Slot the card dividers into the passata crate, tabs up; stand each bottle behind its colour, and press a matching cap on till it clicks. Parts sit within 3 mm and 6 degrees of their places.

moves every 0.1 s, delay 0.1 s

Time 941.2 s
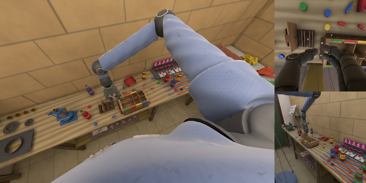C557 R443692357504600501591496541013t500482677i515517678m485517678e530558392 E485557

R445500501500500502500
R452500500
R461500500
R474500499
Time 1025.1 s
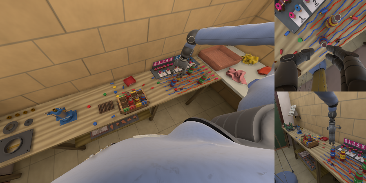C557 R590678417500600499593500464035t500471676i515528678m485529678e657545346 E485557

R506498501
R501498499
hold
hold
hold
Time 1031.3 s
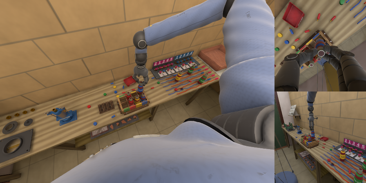C557 R504663380502600499594497465014t500481676i515517678m485516677e600532385 E485557

hold
hold
hold
hold
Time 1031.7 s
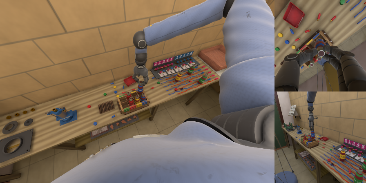C557 R504663380502600499594498465014t500481676i515517678m485516677e600532385 E485557

hold
R500501499
R500505499501500499500
R501508499
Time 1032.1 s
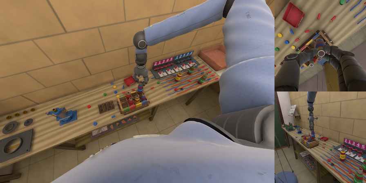C557 R504664380502600499594498465014t500481676i515517678m485516677e600533385 E485557

R500510499
R499515499
R499519499
R499521498
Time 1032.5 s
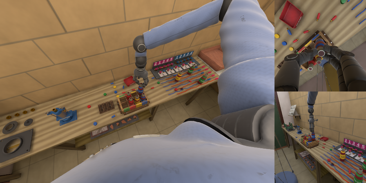C557 R504671380503600499594497465014t500481676i515517678m485516677e599536386 E485557

R499521498t500517493i500484493e496513502
R499521499
R499520499
R500518498
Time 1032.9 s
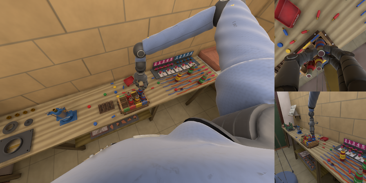C557 R504681380503600499594497465014t500481676i515517678m485516677e597543387 E485557

R500514499
R500509499
R499505498
R499501499
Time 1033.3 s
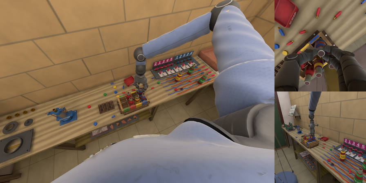C557 R505687380503600499594497465014t500481676i515517678m485516677e596548387 E485557

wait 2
R499500499t500513495i500488496m500490497
Rt500504499i500496499m500497499
Rt500499500i500501500m500501500
R500500498t500498500i500502500m500502500
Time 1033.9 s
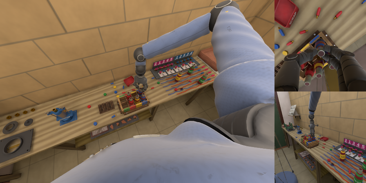C557 R504688381503600500594497465015t500480676i515518678m485517678e596548388 E485557

Rt500497500i500503500m500503500
Rt500496500i500504500m500504500
Rt500494500i500507500m500508500
Rt500494500
Rt500497500
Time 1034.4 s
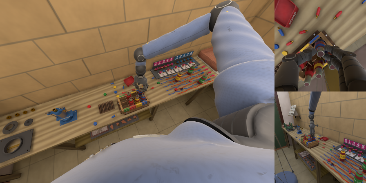C557 R505688380503600500594497465025t500475676i515522678m485522678e596549387 E485557

hold
hold
hold
R499493499t500499500i500502500m500502500
R499485499
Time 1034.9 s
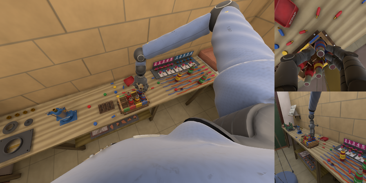C557 R505688380503600500594497465032t500472676i515526678m485526678e596549387 E485557

R500475499500501500500
R503468500
R514473506e519482492
R525483512500501500500e528486488
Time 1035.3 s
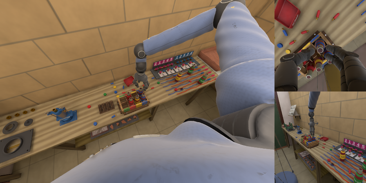C557 R505679381503600500593497464035t500471676i515528678m485528678e599543386 E485557

R537495518500502500500e537495484
R544501522500502500500e542501481
R547503523500502500500e543503479
R547502523500503500500e541502478
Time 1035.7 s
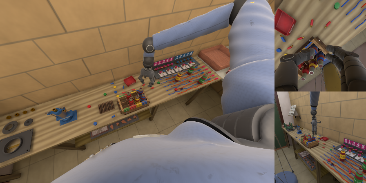C557 R520675389502600500592498462035t500471676i515528678m485528678e613539380 E485557

R547500523500503500500e537501478
R547500524501503500500e534502478
R547499524501503500500e532502478
R548500523500503500500e531501478
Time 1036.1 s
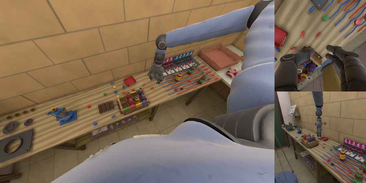C557 R540677399502600499591498458035t500471676i515528678m485528678e629539371 E485557

R548499523500503500500
R547499523501503499500
R547499523501503499500
R547499524501503500500
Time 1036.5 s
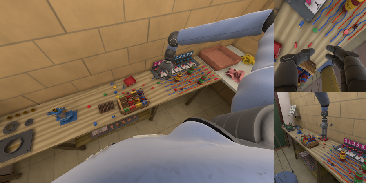C557 R560678410501600499589498454035t500471676i515528678m485528678e641540362 E485557

R547499524501503500500e520513482
R548499523501503500500
R548499523501503500500
R547499524501503500500
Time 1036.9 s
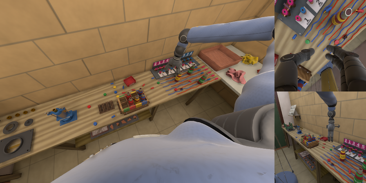C557 R581678421501600499587499450035t500471676i515528678m485528678e651544354 E485557

R546499523
R544499522501502499500
R538498518e500501499
R531498514e500499500
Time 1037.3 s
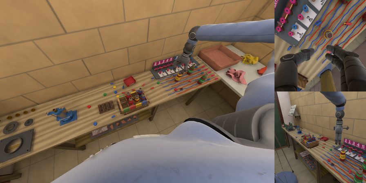C557 R600678432500600499585500447035t500471676i515528678m485528678e654545350 E485557

R520498510501501500500
R512498505
R505498501
R501498500500500499500
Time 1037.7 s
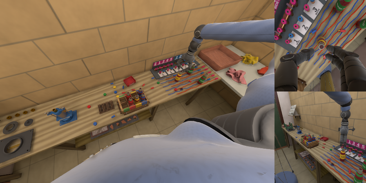C557 R610678437500600500584500446035t500471676i515528678m485528678e655545349 E485557

hold
hold
R499498498
hold
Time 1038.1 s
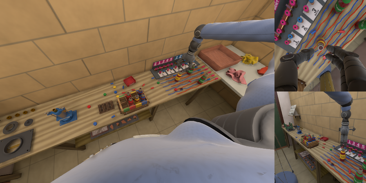C557 R611678438500600500584499446035t500471676i515528678m485528678e655544349 E485557

hold
hold
R499503499
R499508499
R499514498
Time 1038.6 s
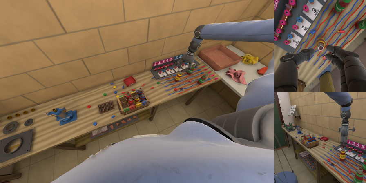C557 R611679438500600500584499446035t500471676i515528678m485528678e655545349 E485557

R499517499
R500517499
R500514499
R499510498
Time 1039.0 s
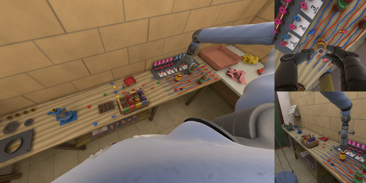C557 R611687438500600499584499446035t500471676i515528678m485528678e653548351 E485557

R499506498
R499502498
hold
hold
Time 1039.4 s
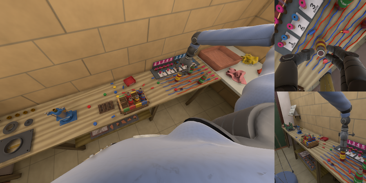C557 R611690437500600500584499446035t500471676i515528678m485528678e653549351 E485557

hold
R499499499t500504500i500495500m500496500
hold
Rt500504500i500495500
Rt500504500i500495500m500496500
Rt500504500i500495500m500496500
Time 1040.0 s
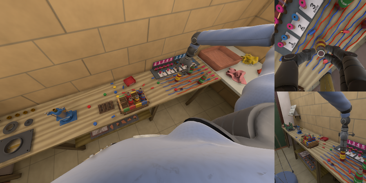C557 R611690438500600500584499446027t500474676i515524678m485525678e652549352 E485557

Rt500504500i500495500m500496500
Rt500504500i500495500m500496500
Rt500501500i500499500m500496500
Rt500499500m500496500
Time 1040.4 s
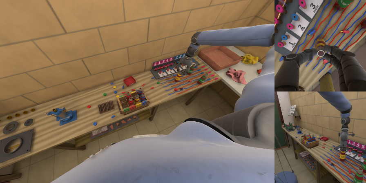C557 R611690438500600500584499446019t500478676i515519678m485520678e652549352 E485557

Ri500500499m500496500
Rt500501500i500498499m500501500
Rt500506498i500495498m500498499
Rt500511497i500492498m500495498
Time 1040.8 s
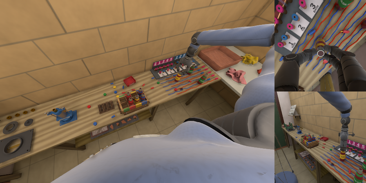C557 R611690438500600500584499446018t500478677i515519678m485518678e652549352 E485557

Rm500493498
Rt500509497i500492498
Rt500509497m500493498
Ri500491497
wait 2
R499492499t500513495i500489496m500491497
R499484498
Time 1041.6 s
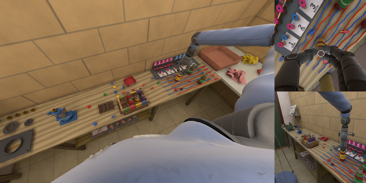C557 R611690437500600500584499446015t500480676i515518678m485517678e652549352 E485557

R498470498t500515494i500488495m500490496
R495459497t500516493i500486495m500488495e503484496
R484458491500499500500t500518492i500485494m500487494
R471464485500498500500
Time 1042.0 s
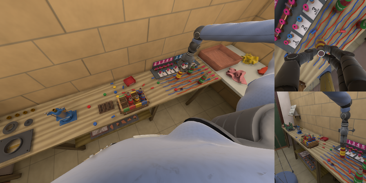C557 R609678437500600500584500446014t500481676i515518678m485516678e655545349 E485557

R460473479i500484494m500486495
R453480476499498500500m500487495
R451483475499498500500
R450483475499498500500e488492512
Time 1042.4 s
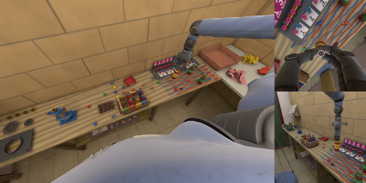C557 R595668429501600501586500448014t500481676i515517678m485516677e655541348 E485557

R450483475499498500500
R450483474499498500500
R450483473499497500500
R451483474499497500500e483493516
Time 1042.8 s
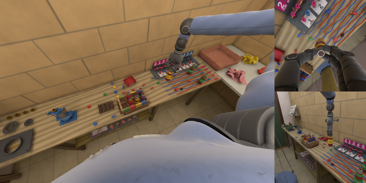C557 R572662417501600500587499451014t500481676i515517678m485516677e651538352 E485557

R451483475499498500500e480493518
R450483475499498500500e480493518
R450483474499497500500e477492519
R450483474499497500500e474491520
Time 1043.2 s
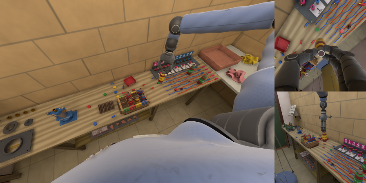C557 R552656407502600500589498455014t500481676i515517678m485516677e643535360 E485557

R450483475500498500500e471482520
R450483475500498500500e465476521
R450483474499497500500e466479520
R451484473499497500500e466486519
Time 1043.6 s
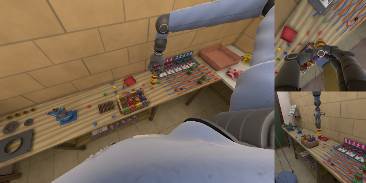C557 R531649396502600500591498458014t500481676i515517678m485516677e629527369 E485557

R451486474499498500500e465491519
R450487474499498500500e460494520
R449490474499498500500e459491519
R450492474500498501500e452478515
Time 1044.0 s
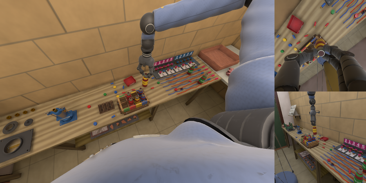C557 R510645385503600499592497461014t500481676i515517678m485516677e611521378 E485557

R453496475500498500500e452481514
R458500477500498500500e458494513
R471517484e472512512
R485532492499499501500e484525510
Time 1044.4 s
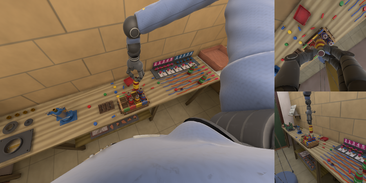C557 R492645375503600500593497464014t500481676i515517678m485516677e590515385 E485557

R496538497e493530508
R500534499500499501500e501534506
R500523499e504528504
R500513498
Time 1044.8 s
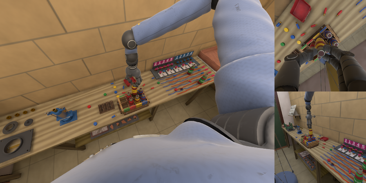C557 R490661374502600498594497465014t500481676i515517678m485516677e584526388 E485557

R499504498
hold
hold
hold
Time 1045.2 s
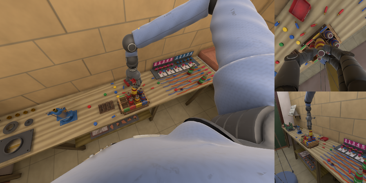C557 R490664374502600499594498465014t500481676i515517678m485516677e584531389 E485557

hold
hold
R499501498
R499505498
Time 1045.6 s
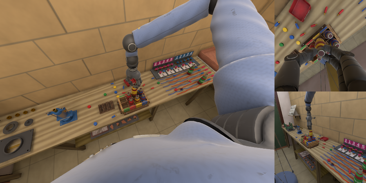C557 R490664374502600499594498465014t500481676i515517678m485516677e584531389 E485557

R499508498
R499510499
R499515499
R499519498
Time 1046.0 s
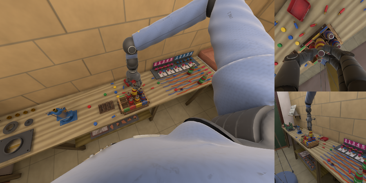C557 R490669374502600499594498465014t500481676i515517678m485516677e584534390 E485557

R499520498
R499521499e496516501
R500522499e496516501
R500520498e497515501
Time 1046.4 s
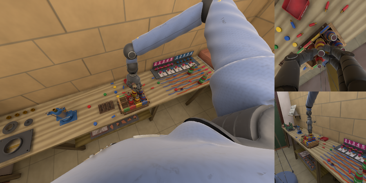C557 R490678374502600499594497465014t500481676i515517678m485516677e582539391 E485557

R499516499
R499515499
R500509499
R500505498
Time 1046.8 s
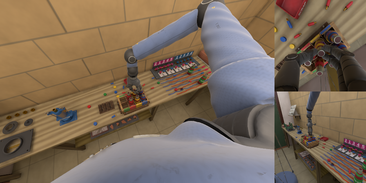C557 R490687374502600499594498465014t500481676i515517678m485516677e580546391 E485557

hold
hold
hold
R499498499
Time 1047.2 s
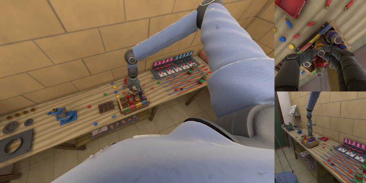C557 R490688374502600499594498465014t500481676i515517678m485516677e580547392 E485557

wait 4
Rt500517493i500483493
hold
hold
Rt500516493i500484493
Rt500508497i500492497m500494498
Rt500499500i500500501m500501500
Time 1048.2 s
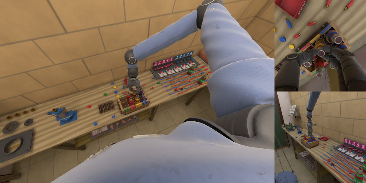C557 R490688374502600499594498465014t500481676i515517678m485516677e580547391 E485557

Rt500499500i500502500m500502500
Rt500498500i500503500m500503500
Rt500497500i500504500m500504500
Rt500494500i500508500m500508500
Rt500494500i500506500
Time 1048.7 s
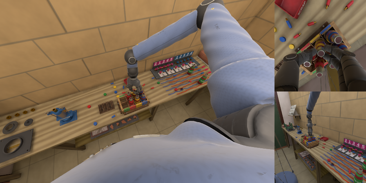C557 R490687374502600499594498465020t500477676i515520678m485519678e580547392 E485557

Rt500497500
hold
hold
hold
R499494499t500498500i500502500m500502500
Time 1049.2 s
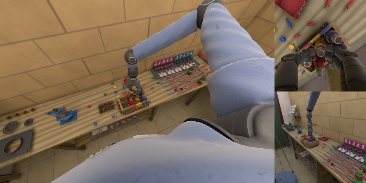C557 R490687374502600499594498465032t500472676i515526678m485526678e580547392 E485557

R500487499
R501475499
R505467500500501499500
R516472508500502499500
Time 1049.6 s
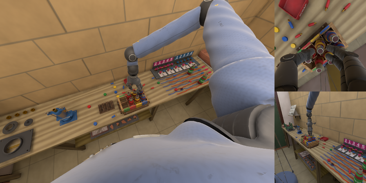C557 R491680374502600499594498465035t500471676i515528678m485528678e582543391 E485557

R530484515500502500500e537487489
R542495521500503500500e545493486
R547500525500504500500e547498484
R549503526500504500500
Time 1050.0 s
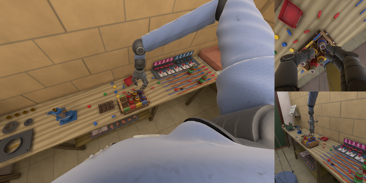C557 R505675382502600499592498461035t500471676i515528678m485528678e596537387 E485557

R548503525500504500500
R548502525501504500500
R548500525501505499500e541501479
R549500525500505499500e535499480
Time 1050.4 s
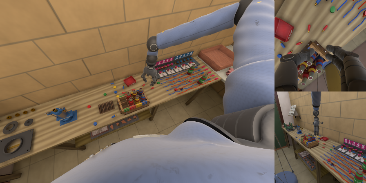C557 R523677392501600499590498457035t500471676i515528678m485528678e615538379 E485557

R549499526500505500500e534499479
R548498526501505500500e536510477
R549499525501505499500e537516476
R550499525501505499500
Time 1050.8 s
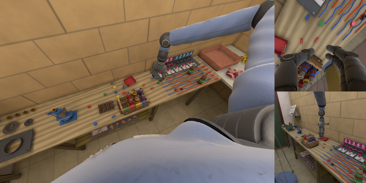C557 R546677406501600499586498449035t500471676i515528678m485528678e631538370 E485557

R549499526501506500500
R548499525501506500500
R548498525501506499500
R549498525501506499500e514502487
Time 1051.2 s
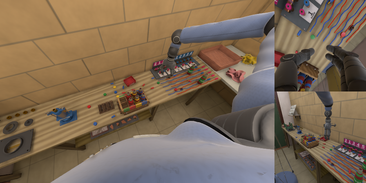C557 R567677417501600499581499442035t500471676i515528678m485528678e643542360 E485557

R549499526501506500500e511501489
R548499526501505500500e509501491
R549498525501505499500
R549498525501505499500
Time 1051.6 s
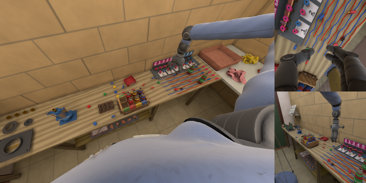C557 R588677429501600499576499435035t500471676i515528678m485528678e649541355 E485557

R549499525500506500500
R548498525500506500500
R548498525501505499500e497501503
R548499525501504499500
